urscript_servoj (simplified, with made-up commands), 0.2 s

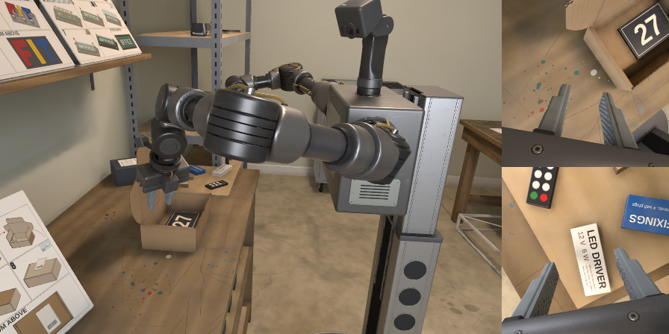R joints 112 67 -123 89 -64 24 -136, 508 -491 916, 11 33 -94, 95 -33 0, 66. L joints 114 44 -107 108 -59 12 -69, 563 218 1021, 24 -34 -91, -75 -66 5, 34. Torso joints 693. Base. Camera 292 1072 1437, 6 -94 -35, -100 -7 3
right: servoj([1.9627, 1.1639, -2.1476, 1.5473, -1.1182, 0.4238, -2.3821])
right: rq_move(103)
left: servoj([1.9880, 0.7593, -1.8687, 1.8837, -1.0361, 0.2048, -1.2110])
left: rq_move(176)
set_torso([0.693])
set_base([0.000, 0.000, 0.0000])

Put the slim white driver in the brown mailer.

right: servoj([1.9532, 1.1749, -2.1532, 1.5354, -1.1089, 0.4173, -2.4056])
left: servoj([1.9883, 0.7604, -1.8689, 1.8847, -1.0362, 0.2046, -1.2112])
set_base([0.000, 0.000, -0.0004])
